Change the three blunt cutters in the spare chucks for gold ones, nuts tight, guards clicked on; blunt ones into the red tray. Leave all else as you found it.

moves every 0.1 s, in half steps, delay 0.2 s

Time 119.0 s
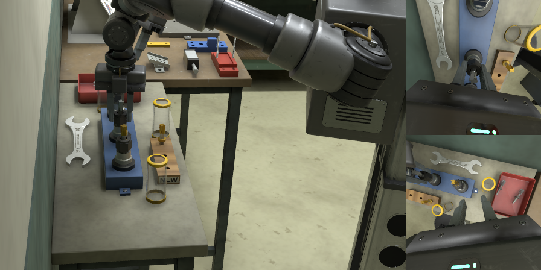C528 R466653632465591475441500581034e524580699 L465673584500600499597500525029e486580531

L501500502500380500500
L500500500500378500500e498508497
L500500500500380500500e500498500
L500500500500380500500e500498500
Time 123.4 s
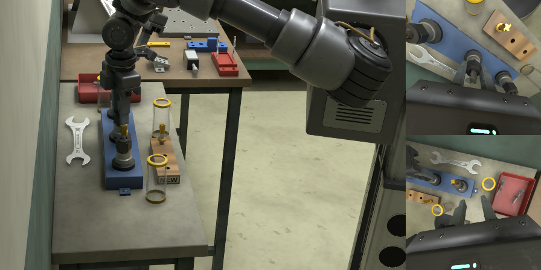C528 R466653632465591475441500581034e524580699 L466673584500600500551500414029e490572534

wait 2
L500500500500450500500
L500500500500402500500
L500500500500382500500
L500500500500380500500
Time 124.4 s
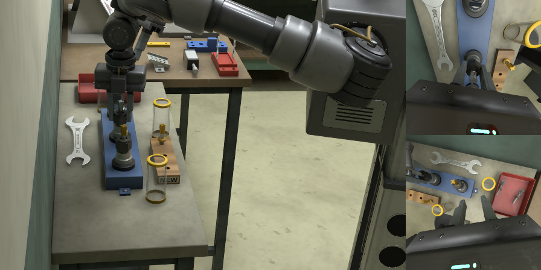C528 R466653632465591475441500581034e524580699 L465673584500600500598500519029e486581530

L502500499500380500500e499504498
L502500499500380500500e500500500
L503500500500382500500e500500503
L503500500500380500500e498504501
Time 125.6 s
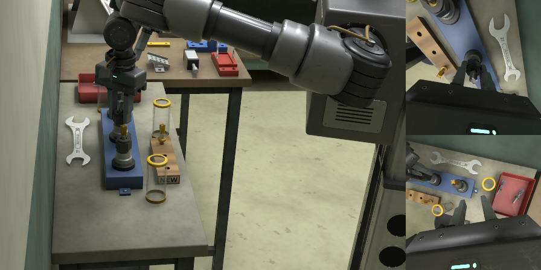C528 R466653632465591475441500581034e524580699 L465673584500600500405500530029e485583529

L501500502500430500500
L501500502500474500500
hold
L501500502500500500500
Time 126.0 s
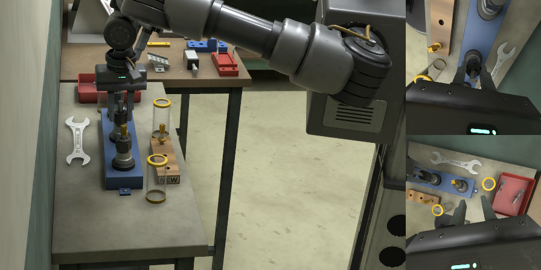C528 R466653632465591475441500581034e524580699 L465673584500600500403500477029e485583530

hold
hold
hold
L500498500500508500500
L500500500500550500500
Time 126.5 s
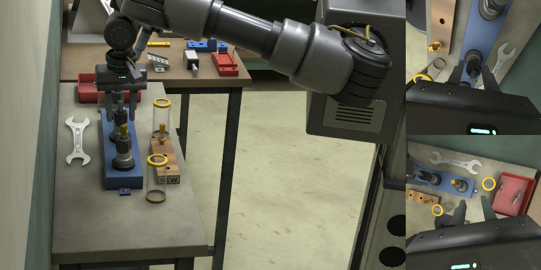C528 R466653632465591475441500581034e524580699 L466673584500600500403500477042e485583530

L500500500500594500500e508478507
L500500500500618500500
L500498500500622500500
L500500500500620500500e511472512
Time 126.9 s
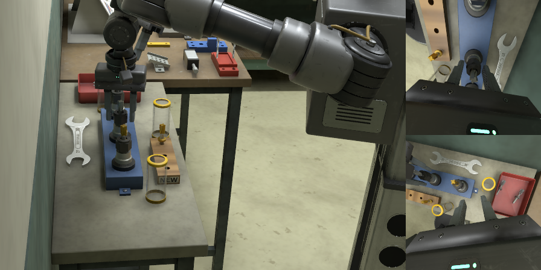C528 R466653632465591475441500581034e524580699 L465673584500600500403500523042e487579531

L499500498500620500500
L500500497500622500500
L502498499500622500500
L500498500500622500500e508486507
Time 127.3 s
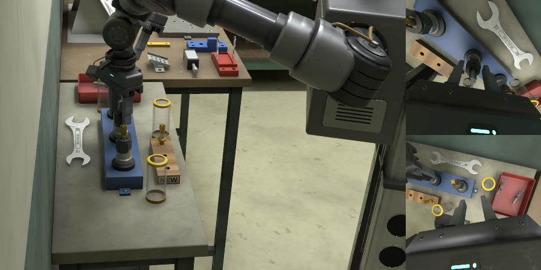C528 R466653632465591475441500581034e524580699 L465673584500600500456500590042e489574534

L500498500500620500500e500500500
L500500500500622500500e498504497
L500500500502622499500
L500500500502620499500e501498502
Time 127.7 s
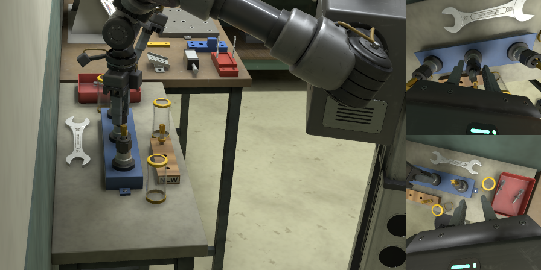C528 R466653632465591475441500581034e524580699 L466673584500600500543501590042e490572534

L502500499500620500500e499502498
L500500500500620500500e499502498
L500500500500622500500e499502498
L500500500500624500500e498504497
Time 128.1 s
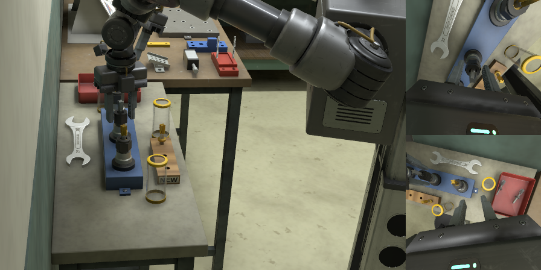C528 R466653632465591475441500581034e524580699 L466673584500600500597500524042e490572534

L500500500500620500500
L500500500500598500500e501498502
L502500499500570500460e498504497
L500500500500538500460
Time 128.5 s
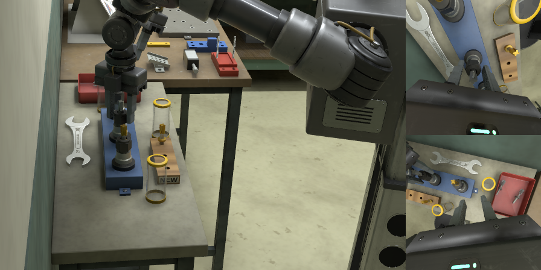C528 R466653632465591475441500581034e524580699 L465673584500600500581500441042e490572535

L499500498500514500460
hold
L500500500500500500470
hold
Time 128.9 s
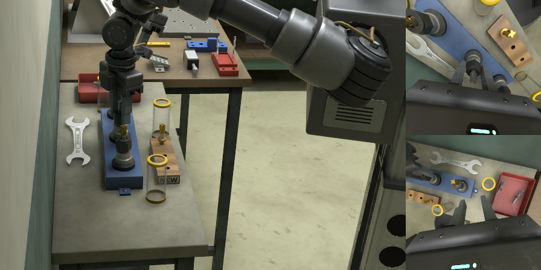C528 R466653632465591475441500581034e524580699 L465673584500600500564500423029e490572534

hold
hold
L500498500500450500500
L500498500500402500500
L500498500500380500500
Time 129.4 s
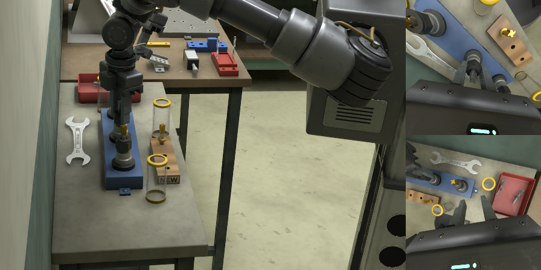C528 R466653632465591475441500581034e524580699 L465673584500600500573500432029e489573534

L500498500500380500500
L500498500500380500500
L500498500500382500500
L500498500500380500500
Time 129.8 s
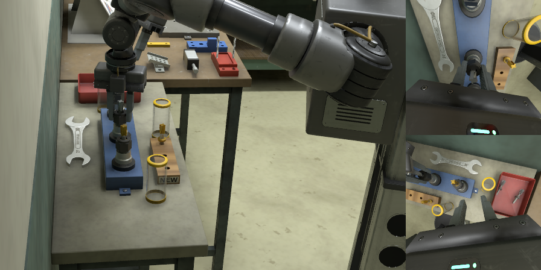C528 R466653632465591475441500581034e524580699 L465673584500600500597500524029e487579531

L500498500500378500500e494520495
L500498500500380500500e499504498
L501498502500382500500e502494503
L501498502500380500500e500500500
